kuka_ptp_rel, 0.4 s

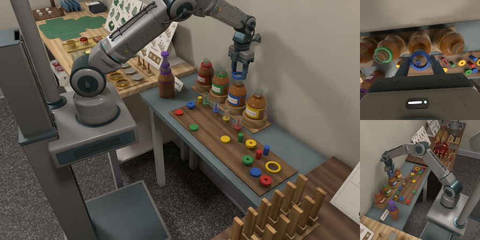R joints 15 51 25 73 -22 60 6, 688 -10 204, 1 0 -100, 13 -99 0, 54. Torso joints 552. Base. Camera -25 -903 816, 34 72 -61, 90 -44 -2

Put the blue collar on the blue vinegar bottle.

PTP_REL {A1 -0.85, A2 2.26, A3 -0.45, A4 -2.69, A5 -0.26, A6 0.32, A7 -0.19}
GRIP(43.9)
